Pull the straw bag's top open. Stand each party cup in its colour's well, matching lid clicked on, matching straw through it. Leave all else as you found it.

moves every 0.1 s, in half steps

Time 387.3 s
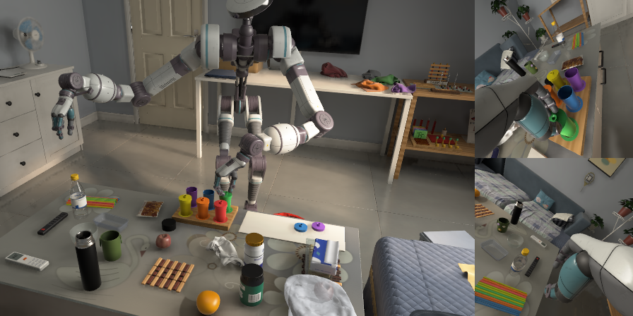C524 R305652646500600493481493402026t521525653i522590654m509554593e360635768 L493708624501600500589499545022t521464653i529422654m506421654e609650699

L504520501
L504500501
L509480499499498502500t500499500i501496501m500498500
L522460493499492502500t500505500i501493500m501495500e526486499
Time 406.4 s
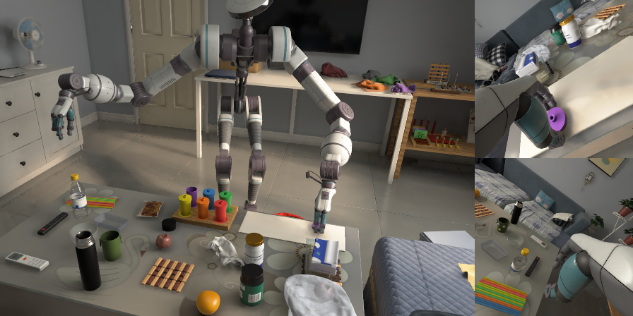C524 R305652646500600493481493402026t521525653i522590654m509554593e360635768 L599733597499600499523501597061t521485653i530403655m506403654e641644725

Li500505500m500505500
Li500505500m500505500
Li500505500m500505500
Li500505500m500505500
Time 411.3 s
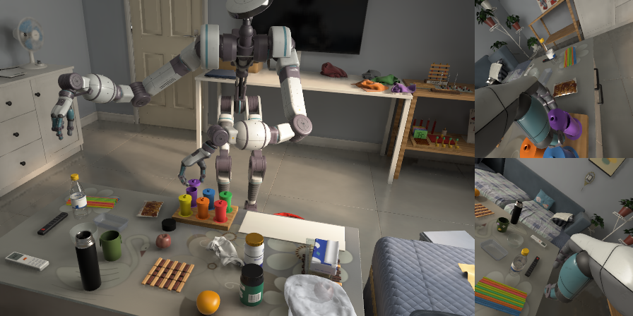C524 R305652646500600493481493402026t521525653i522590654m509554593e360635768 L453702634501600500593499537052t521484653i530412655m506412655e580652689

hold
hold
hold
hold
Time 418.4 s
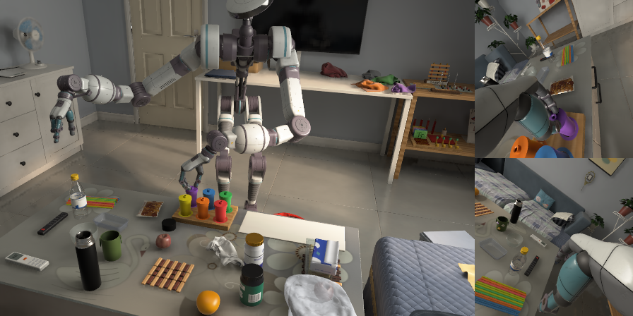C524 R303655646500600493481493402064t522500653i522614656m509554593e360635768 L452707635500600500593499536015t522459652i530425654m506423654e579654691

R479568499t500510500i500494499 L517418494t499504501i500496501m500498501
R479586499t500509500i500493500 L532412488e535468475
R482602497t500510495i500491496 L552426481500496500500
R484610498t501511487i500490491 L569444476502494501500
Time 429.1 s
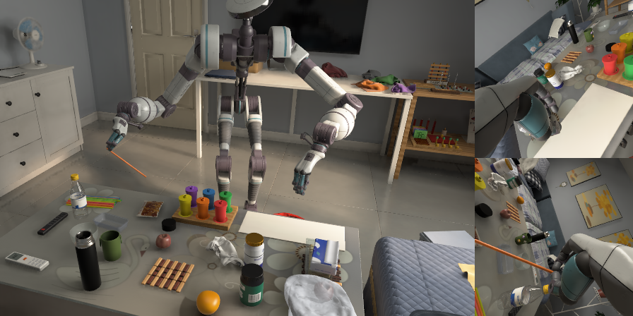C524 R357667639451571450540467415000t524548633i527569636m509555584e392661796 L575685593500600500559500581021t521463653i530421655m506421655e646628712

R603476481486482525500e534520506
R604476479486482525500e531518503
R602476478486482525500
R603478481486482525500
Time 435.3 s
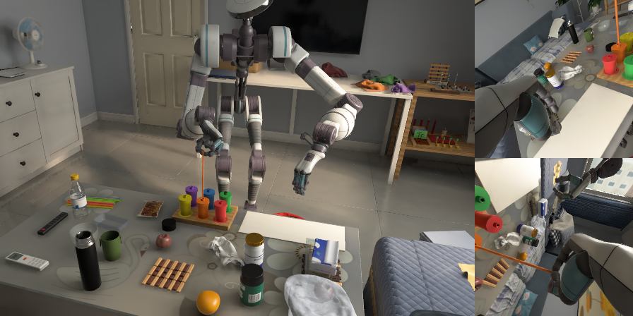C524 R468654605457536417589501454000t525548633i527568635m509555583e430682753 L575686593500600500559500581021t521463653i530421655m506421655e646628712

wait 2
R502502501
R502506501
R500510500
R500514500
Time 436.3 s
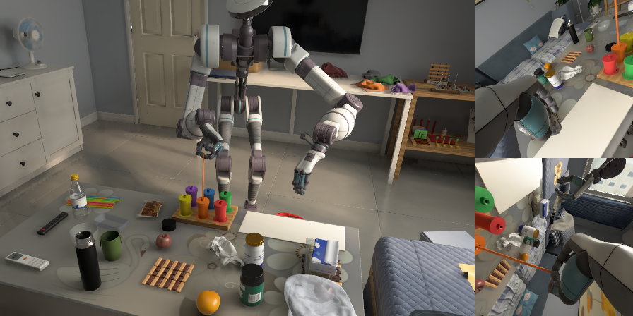C524 R468657605457536417589501454000t525548633i527568635m509555583e430682755 L575686593500600500559500581021t521463653i530421655m506421655e646628712

hold
R499512502
R499526502
R499542502
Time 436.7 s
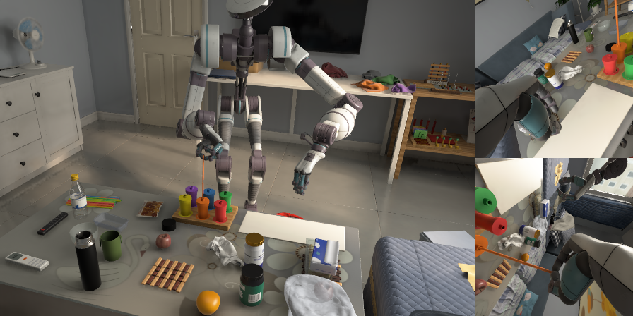C524 R468660605457536417589501454000t525548633i527568635m509555583e430682757 L575686593500600500559500581021t521463653i530421655m506421655e646628712

R499550502
R499558502
R499558502e511504528
R497558503
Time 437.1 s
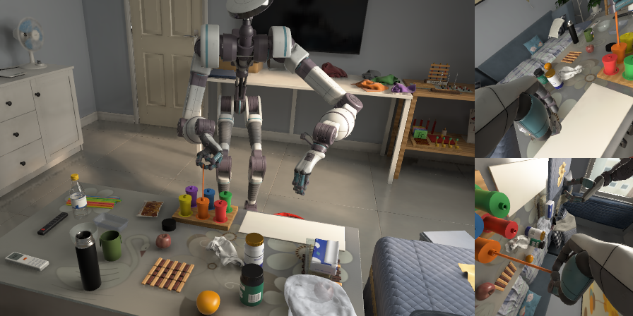C524 R468672605457536417589501454000t525548633i527568635m509555583e431682762 L575686593500600500559500581021t521463653i530421655m506421655e646628712

R499556504
R499546502
R499532502
R499518502
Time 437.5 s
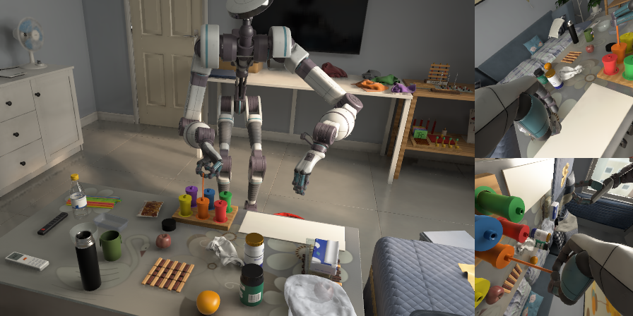C524 R467681606457536417589501454000t525548633i527568635m509555583e432683766 L575686593500600500559500581021t521463653i530421655m506421655e646628712

hold
hold
hold
Rt499501499i500499499
Rt500501500i500499500
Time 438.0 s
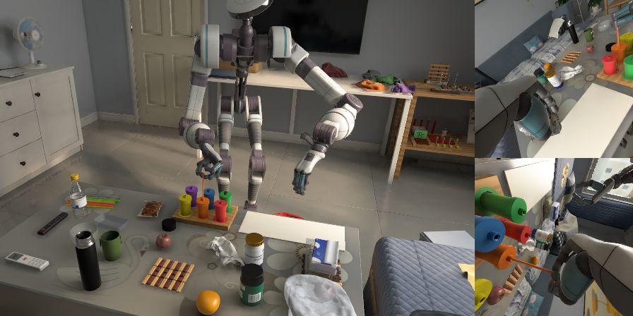C524 R467682606457536417589501454000t525548633i527568635m509555583e432683766 L575686593500600500559500581021t521463653i530421655m506421655e646628712

Rt500499500i500501500
hold
Rt500498500i500502500
Rt500497500i499503500m500500502
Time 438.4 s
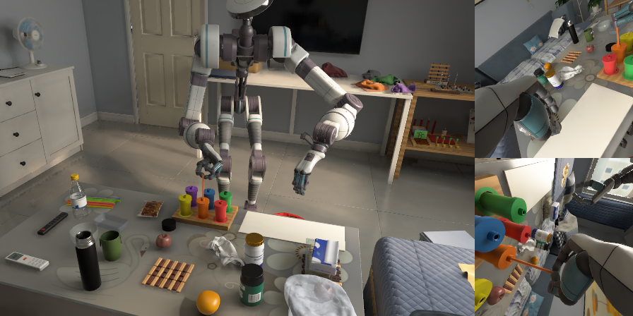C524 R467682606457536417589501454000t525547633i527569635m509555583e432683766 L575686593500600500559500581021t521463653i530421655m506421655e646628712

Rt500494500i499506500m500500506
Rt500494500i499506500m500500507
Rm500500506
hold
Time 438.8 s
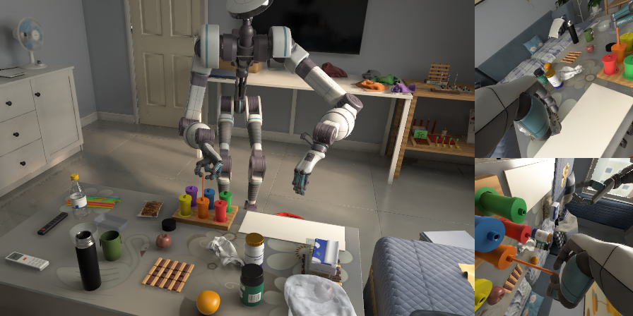C524 R467682606457536417589501454003t524541633i526576636m509554590e432683766 L575686593500600500559500581021t521463653i530421655m506421655e646628712

Rm500500503
hold
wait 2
R503496503
R505490510
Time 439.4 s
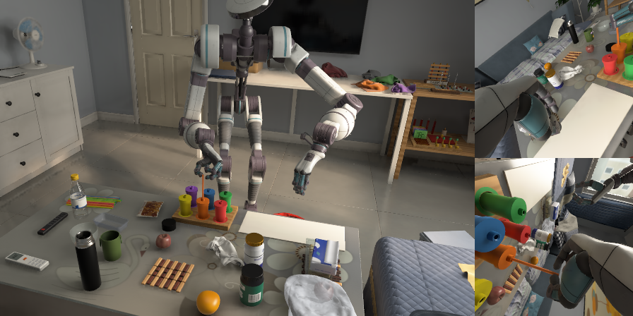C524 R468682606457536417589501454004t524540633i526577636m509554593e432683766 L575686593500600500559500581021t521463653i530421655m506421655e646628712

R504486518
R501482526501502498500
R487484536501504496500
R471486543502506494500
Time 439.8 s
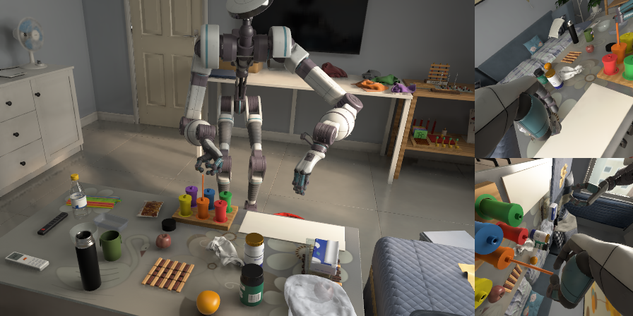C524 R467679612456537418588500453004t524540633i526577636m509554593e432682771 L575686593500600500559500581021t521463653i530421655m506421655e646628712

R450492548503510491500
R431500547505512487500e487490557
R416506548506512485500e476484559
R405510548506514485500
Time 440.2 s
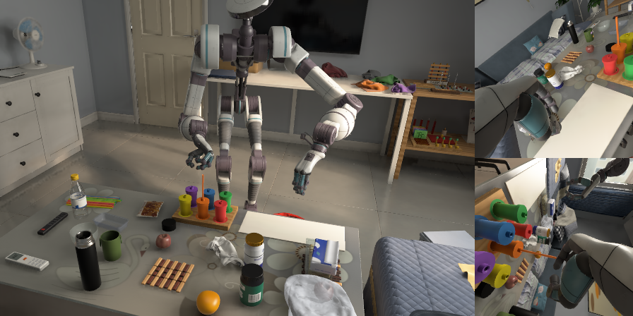C524 R453678622454544423584494447004t524540633i526577636m509554593e428680783 L575685593500600500559500581021t521463653i530421655m506421655e646628712

R399512548506516485500
R398514543507516486500
R399516537508516484500
R399520531506518483500t500502500i501498500e475482538
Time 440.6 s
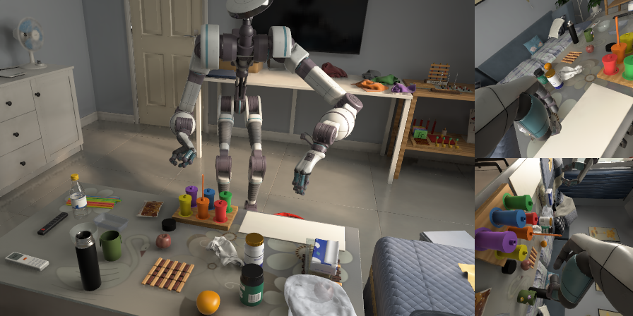C524 R432682632452553430577488437004t524540633i526577636m509554593e418675794 L575686593500600500559500581021t521463653i530421655m506421655e646628712

R395522523507520481500t500501500i500499500e481486527
R393526518510520480500t500503499i500497499m500500499e477486515
R392526509510520480500t500501500i500498500m500500501e473486505
R391530506510520480500t500499500i500499500e473488498
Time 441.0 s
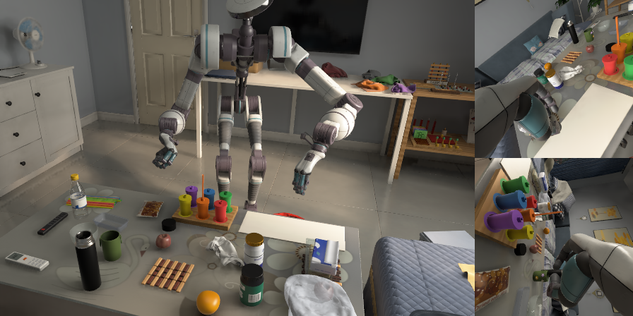C524 R409687636452565441565481426001t524543633i527574635m509554592e412671798 L575685593500600500559500581021t521463653i530421655m506421655e646628712

R392530504510520480500t500501499i500498499m500500499e474490495
R392528504508520479500t500501500i500499500m499500500e471490491
R392528504508520479500t499500500m499500500e470490489
R391530506510522478500t500502500i500498500m500500499
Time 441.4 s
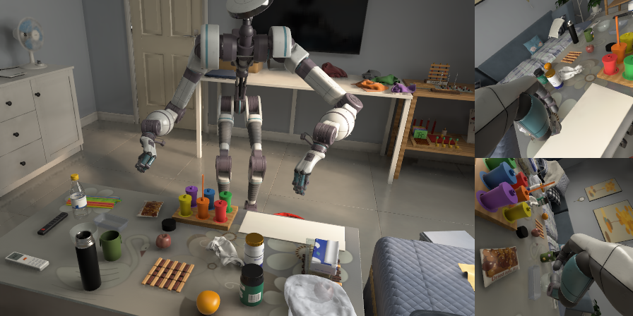C524 R386694638455575452550477417000t524543633i527573635m508554593e405668796 L575686593500600500559500581021t521463653i530421655m506421655e646628712

R391528506510522478500t500501500i500499500m501500500
R390528504508520479500
R390530504508520479500t500502499i500498499m500500498e465488474
R390530504510520480500t500499500i500499500m500500501e469490469
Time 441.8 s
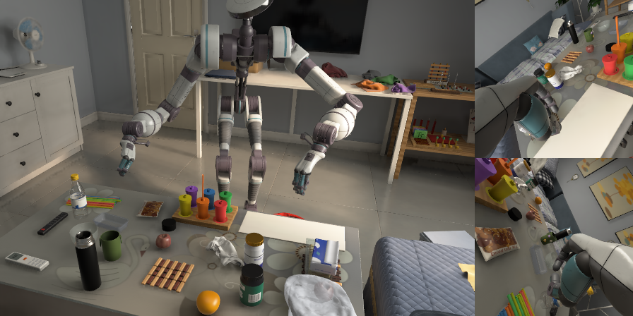C524 R362701639462585464533476409000t524544633i527572635m509554592e397665792 L575686593500600500559500581021t521463653i530421655m506421655e646628712

R391530506510520480500t500502499i500498499m500500499e466486466
R389528506510520480500t500500501i500501501m500500502e462482464
R391530506510520478500e462482460
R389530506508520478500e463482456
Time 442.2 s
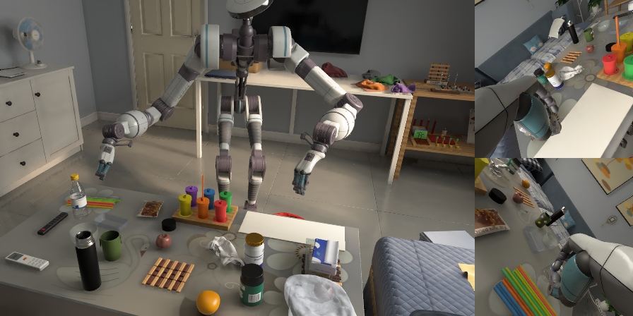C524 R339708641472593475516479404000t524545633i527571635m509554593e388661784 L575686593500600500559500581021t521463653i530421655m506421655e646628712

R389530506508520479500
R389530506510522480500
R389530506510522480500
R392532504510520480500
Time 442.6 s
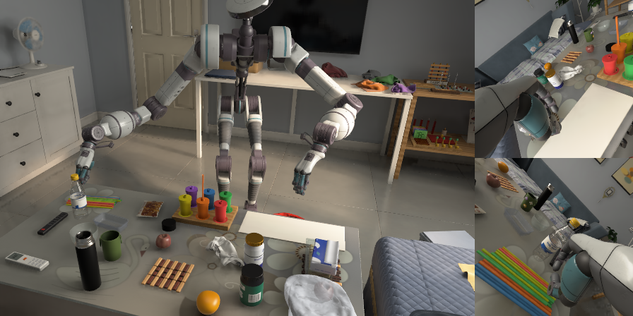C524 R316715643485598485498484401000t524544633i527572636m509554593e380656773 L575686593500600500559500581021t521463653i530421655m506421655e646628712

R398534505509518482500
R406536506508516484500e473474424
R423540505507514488500
R444544502505512491500
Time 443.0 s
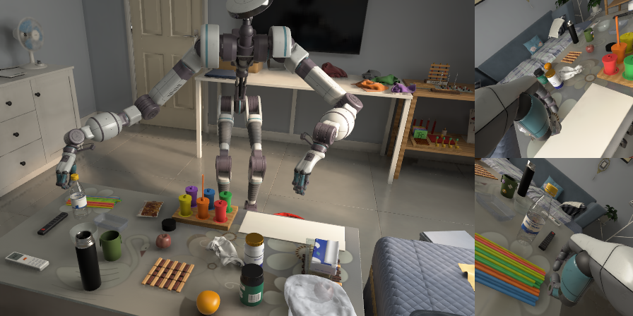C524 R297723644497600491484491402000t524544633i527572636m509554593e373650757 L575686593500600500559500581021t521463653i530421655m506421655e646628712

R465542502504508495500
R482538502
R494530500
R498520499
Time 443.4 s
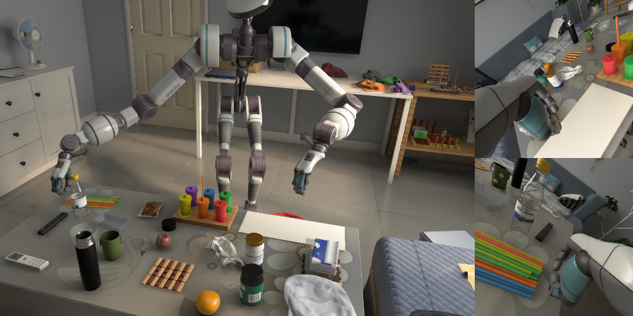C524 R292731644500600493481493402000t524544633i527572636m509554593e372648748 L575686593500600500559500581021t521463653i530421655m506421655e646628712

R500510500
hold
hold
R502506511
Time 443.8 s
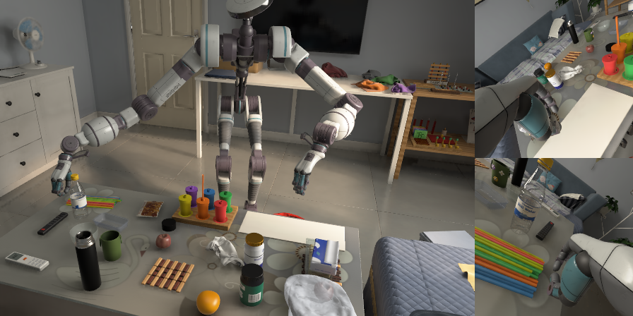C524 R292732644499600493481493402000t524544633i527572636m509554593e373648747 L575686593500600500559500581021t521463653i530421655m506421655e646628712

R505512526
R509520540
R509524544
R509524533
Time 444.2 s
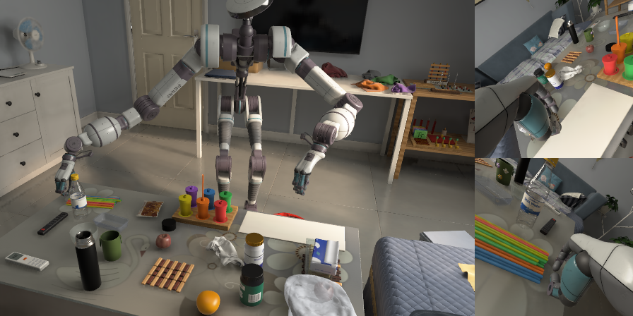C524 R293736652499600493481493402000t524544633i527572636m509554593e374651754 L575686593500600500559500581021t521463653i530421655m506421655e646628712

R507518515
R509514503501498498500
R509506499
hold
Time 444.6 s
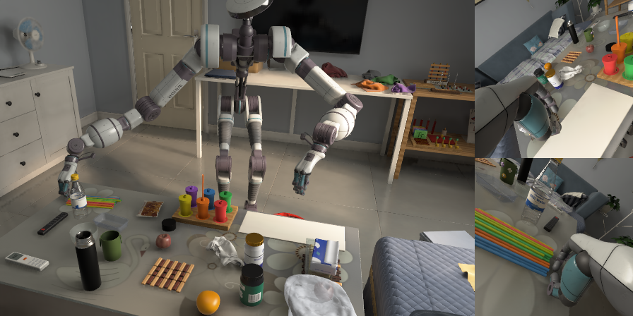C524 R295739653500600493482493402000t524544633i527572636m509554593e375652755 L575686593500600500559500581021t521463653i530421655m506421655e646628712

R502500501
hold
hold
R503500499
R506500500
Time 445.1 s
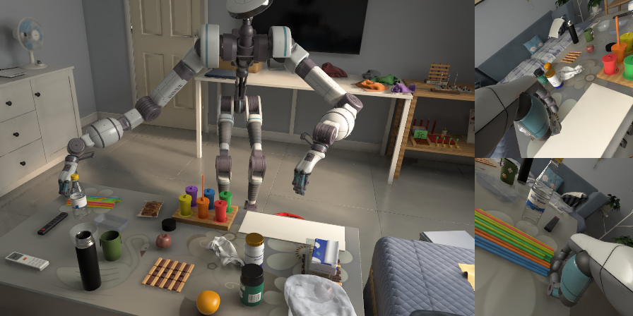C524 R295739653500600493482493402000t524544633i527572636m509554593e375652756 L575686593500600500559500581021t521463653i530421655m506421655e646628712

R515502499
R520500499
R522500498
R522500500
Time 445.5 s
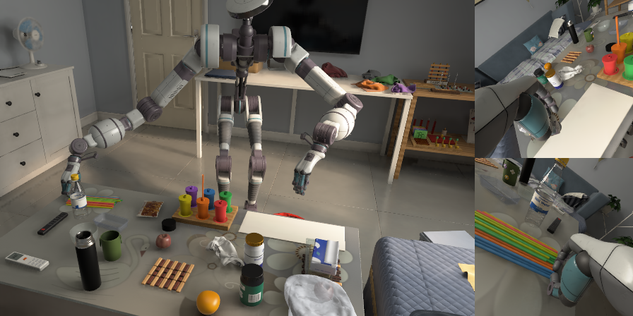C524 R299739653500600493482493402000t524544633i527572636m509554593e377654759 L575686593500600500559500581021t521463653i530421655m506421655e646628712

R520500499
R513500499
R506502500
R503504499
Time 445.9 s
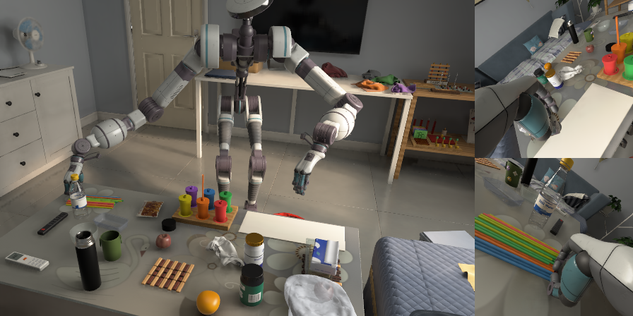C524 R302739653500600493481493402000t524544633i527572636m509554593e378655761 L575686593500600500559500581021t521463653i530421655m506421655e646628712

hold
R500502500
hold
hold
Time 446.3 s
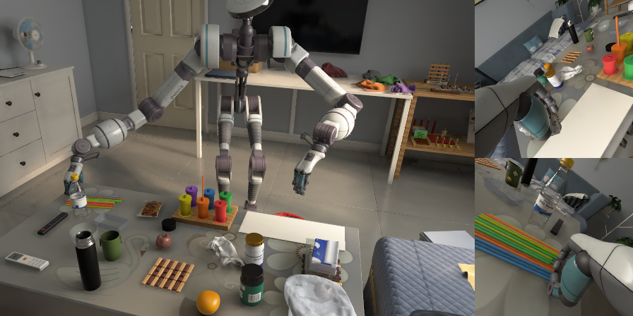C524 R302739653500600493482493402000t524544633i527572636m509554593e378655761 L575686593500600500559500581021t521463653i530421655m506421655e646628712

R496500500i500500499
R493500502t500501500
R497498503
R503498503
